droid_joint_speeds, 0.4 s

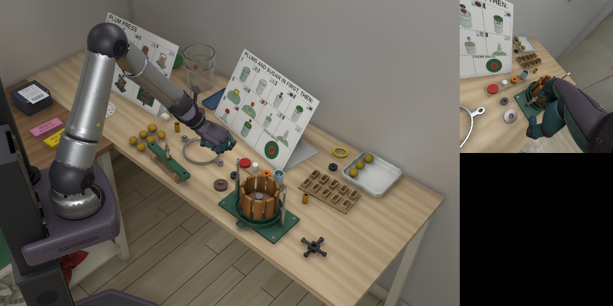R joints -33 35 -9 111 114 -28 -54, 534 133 198, 8 9 -99, 78 -63 0, 27, tips 16 18 110, 16 76 110, 6 43 73, -10 40 65, -22 39 59. Torso joints 747. Base. Camera 7 -1048 1391, 32 66 -68, 90 -43 1

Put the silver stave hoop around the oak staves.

[-0.20, 0.53, 0.09, -0.77, 0.47, -0.56, 0.35, 0.72, 0.000, -0.008, -0.004, -0.001, 0.008, -0.001, 0.000, 0.000, 0.001, 0.000, 0.000, -0.001, 0.001, -0.001, 0.001, 0.000, 0.000, 0.000, 0.000]
